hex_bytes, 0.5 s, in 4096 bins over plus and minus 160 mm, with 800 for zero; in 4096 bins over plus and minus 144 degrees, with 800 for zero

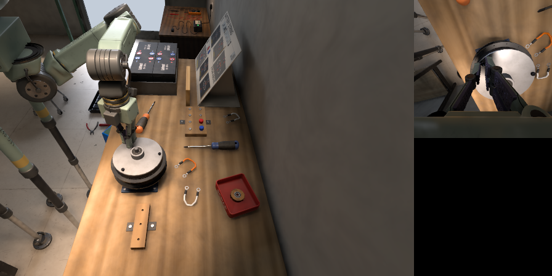R -208 518 466, 0 100 0, 97 0 -25, 9. Camera 636, 5 73 68, 100 -7 0

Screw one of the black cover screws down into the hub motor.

82D7BB7F87FF800B1BF47
